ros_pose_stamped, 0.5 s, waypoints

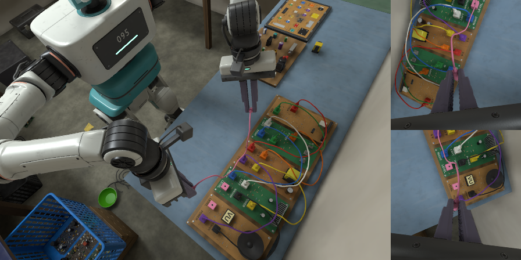R 566 -243 213, 27 8 -96, 85 -49 20, 10. L 573 57 213, 27 -9 -96, -87 -46 -20, 10. Base. Camera 681 -287 745, -34 32 -89, 81 58 -10
right_pose: {position: {x: 0.5660, y: -0.2432, z: 0.2130}, orientation: {x: 0.851, y: 0.506, z: 0.138, w: 0.035}}
right_gripper: {position: 0.0103}
left_pose: {position: {x: 0.5735, y: 0.0568, z: 0.2131}, orientation: {x: -0.842, y: 0.521, z: -0.139, w: 0.034}}
left_gripper: {position: 0.0101}
base: {forward: 0.0000, left: 0.0000, turn_left: 0.000}

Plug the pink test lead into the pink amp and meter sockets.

right_pose: {position: {x: 0.6096, y: -0.2320, z: 0.2315}, orientation: {x: 0.868, y: 0.360, z: 0.333, w: -0.070}}
right_gripper: {position: 0.0003}
left_pose: {position: {x: 0.6136, y: -0.0928, z: 0.2303}, orientation: {x: -0.860, y: 0.378, z: -0.333, w: -0.079}}
left_gripper: {position: 0.0003}
base: {forward: 0.0001, left: 0.0000, turn_left: 0.000}
